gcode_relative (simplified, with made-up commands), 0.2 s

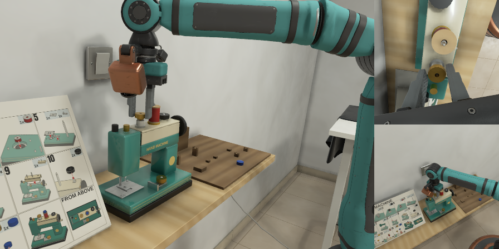R 528 354 226, 0 0 -100, -89 -46 0, 30. Base. Camera -19 846 405, 61 -75 -27, -76 -65 7

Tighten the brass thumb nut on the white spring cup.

G91 G1 X-0.3 Y-0.6 Z-0.2 A-0.1 B0.2 C22.4 S30.2
